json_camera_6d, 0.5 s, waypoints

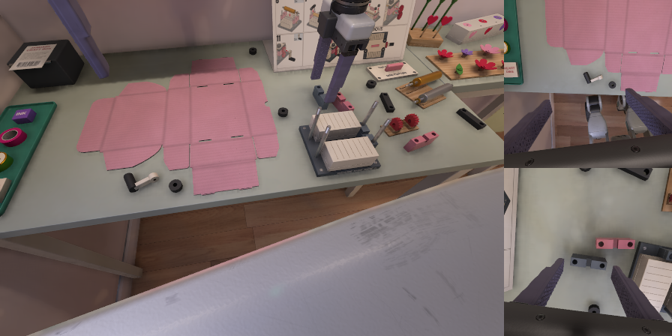R 179 -208 535, 0 55 84, 21 82 -53, 83. L -244 -102 236, 0 54 84, 94 -28 18, 128. Base. Head -19 57. Camera 387, 0 -54 -84
{"right": {"position": [0.179, -0.208, 0.535], "rotation": [0.978, -0.171, 0.115, 0.206, 0.820, -0.533], "gripper": 0.083}, "left": {"position": [-0.244, -0.102, 0.236], "rotation": [-0.335, -0.790, 0.513, 0.942, -0.281, 0.182], "gripper": 0.128}, "base": [0.000, 0.000, 0.000], "head": [-0.340, 0.995]}

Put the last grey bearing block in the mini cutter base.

{"right": {"position": [0.180, -0.191, 0.559], "rotation": [0.979, -0.171, 0.115, 0.206, 0.821, -0.533], "gripper": 0.083}, "left": {"position": [-0.244, -0.102, 0.236], "rotation": [-0.335, -0.790, 0.514, 0.942, -0.281, 0.182], "gripper": 0.128}, "base": [0.000, 0.000, 0.000], "head": [-0.339, 0.994]}
